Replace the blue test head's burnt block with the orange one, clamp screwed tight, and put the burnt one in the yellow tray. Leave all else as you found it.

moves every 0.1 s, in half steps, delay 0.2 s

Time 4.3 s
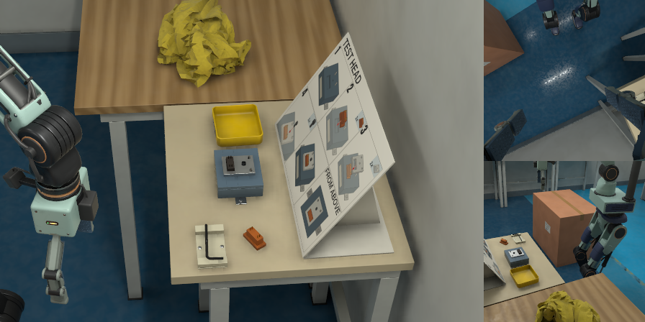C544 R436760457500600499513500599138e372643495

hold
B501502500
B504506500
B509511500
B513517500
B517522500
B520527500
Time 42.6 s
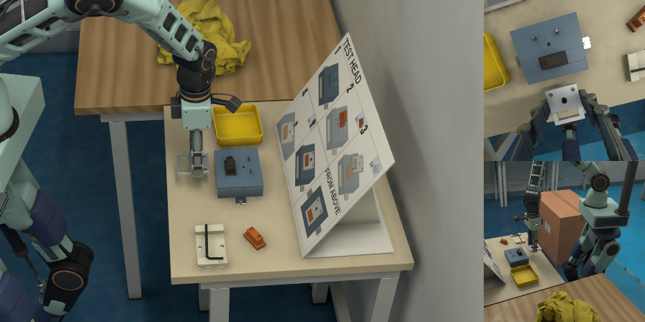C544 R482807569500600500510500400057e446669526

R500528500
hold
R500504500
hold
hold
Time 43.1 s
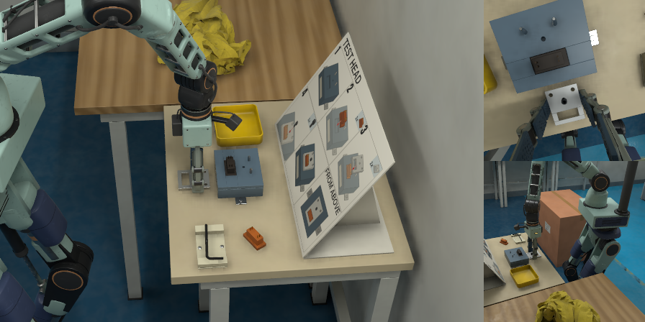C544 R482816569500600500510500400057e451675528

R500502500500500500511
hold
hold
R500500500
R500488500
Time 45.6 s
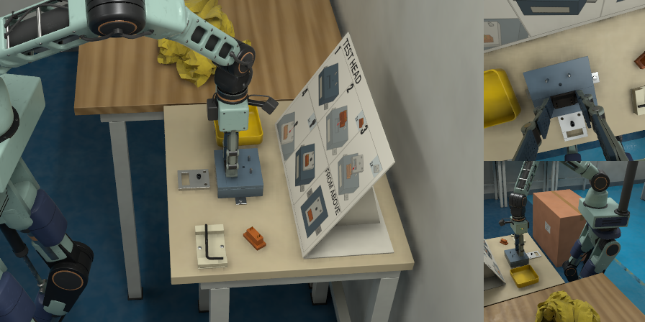C544 R501807571500600500511500401040e452679526

R500500500500500500490
R500500500500500500490
R500498500
R499484503
R500468509
R504466533
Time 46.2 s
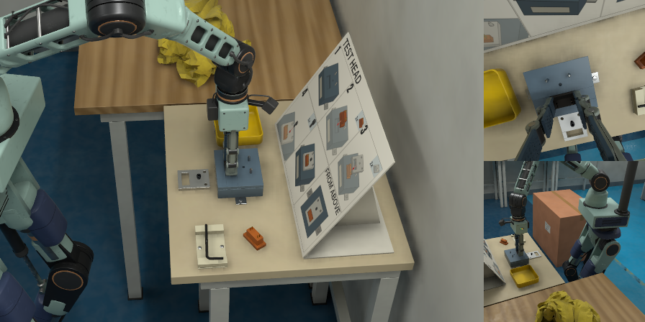C544 R501807571500600500511500401037e452678526

R508478560
R510494584
R509502595
R509506595
R509506591
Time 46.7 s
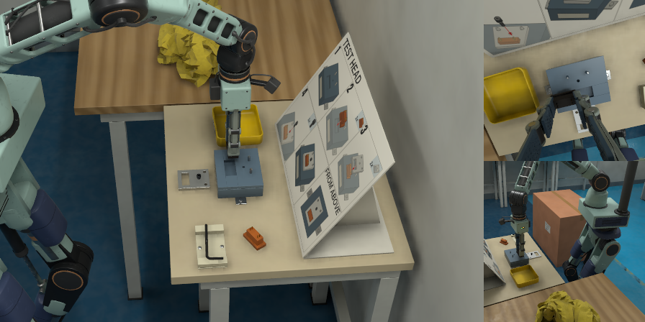C544 R502801583500600500511500401037e453677533

R510504584e518530549
R508504574
R507504563
R507502548
R503502525
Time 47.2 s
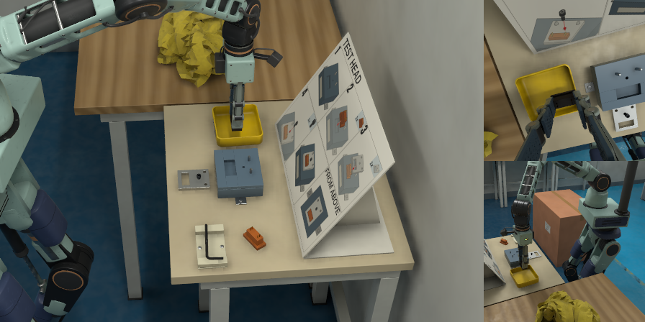C544 R504802606500600499511499401037e459685548

R501500506
hold
hold
R500516500
R500534500
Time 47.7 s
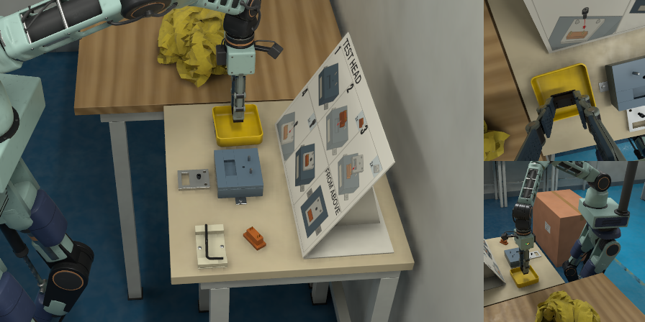C544 R505802613500600500511500401037e459687553

R500540500
R501536502
R500530500
R500522500
R500510500
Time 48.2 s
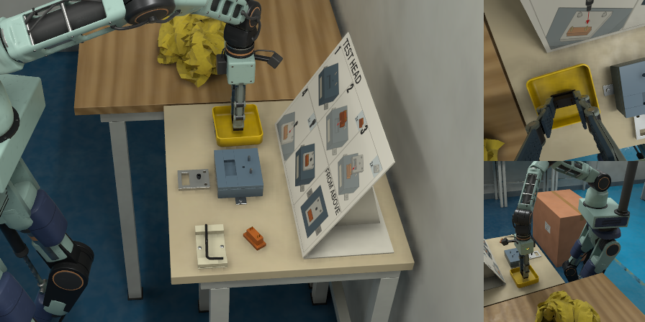C544 R505810613500600500511500401037e461691554

R500502500
hold
hold
R500500500500500500517
hold
hold
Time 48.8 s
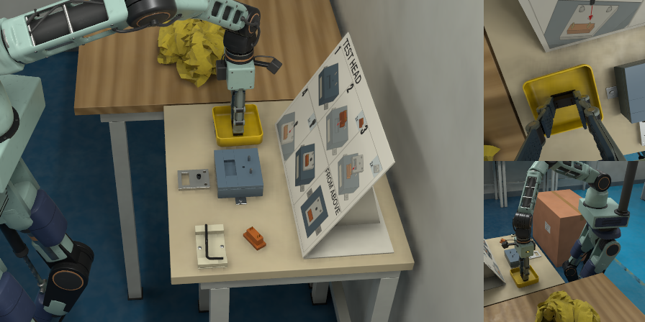C544 R505813613500600500511500401037e462693555

hold
hold
hold
hold
hold
R500486500
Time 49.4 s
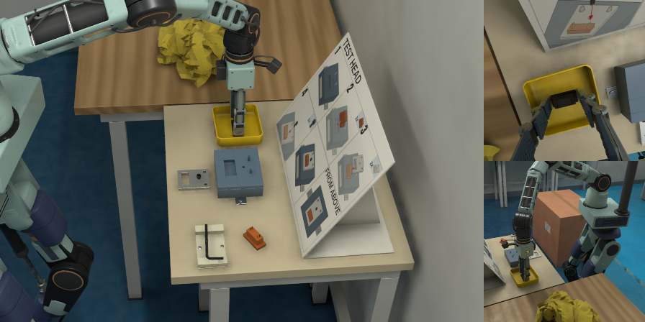C544 R505813613500600500511500401054e462693555

R499460498
R502442486500512500500
R504438465500534500500
R505454438500558500500
R507476411500576500500
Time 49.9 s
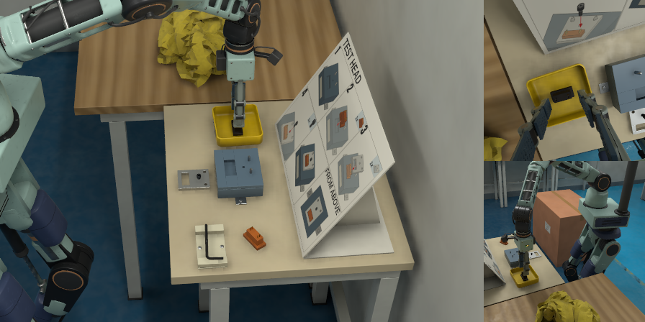C544 R505804611501600500505500400054e460688553

R509494396501584502500
R510500394501586502500
R510500392499588503500
R510498394498588501500
R510500392498588501500
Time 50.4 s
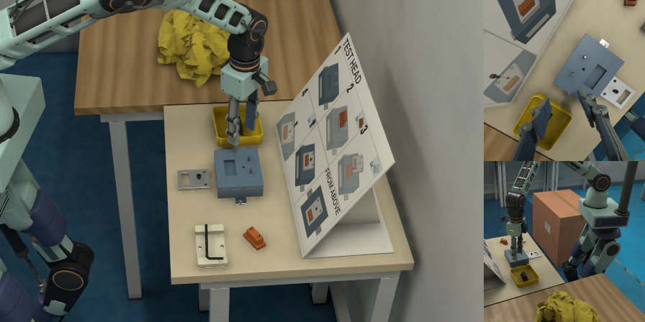C544 R507799586500600501436501423054e454677542

R510500394500588500500
R510500392500588500500
R510500392498588501500
R510500394498588501500
R511500391500588500500
